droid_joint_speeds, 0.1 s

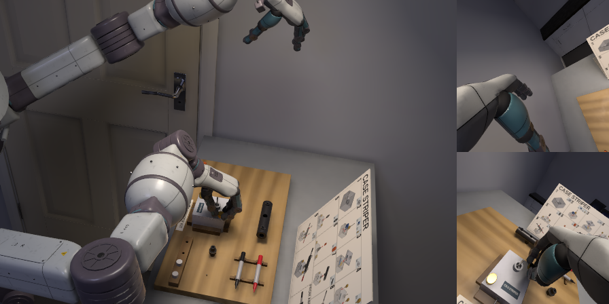R joints 142 36 -102 111 63 -83 94, 772 -58 96, 3 1 -100, 97 -26 3, 7, tips 20 44 153, 33 72 154, 9 71 154. L joints 149 12 -67 38 53 -105 9, 939 194 478, -16 34 -93, -99 -4 15, 119, tips 21 14 152, 30 -130 154, 6 -130 154. Torso joints 295. Base. Camera 548 -1090 1157, 17 76 -63, 98 -17 6

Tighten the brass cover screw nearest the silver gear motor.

[-0.01, -0.44, -0.04, -0.41, 0.41, -0.91, 1.26, 1.00, 0.000, 0.000, 0.000, 0.000, 0.000, 0.000, 0.000, 0.000, 0.000, -0.01, 0.01, 0.00, 0.03, 0.00, -0.01, 0.02, 0.00, 0.000, 0.000, 0.000, 0.000, 0.000, 0.000, 0.000, 0.000, 0.000, 0.006, 0.000, 0.000, 0.00]
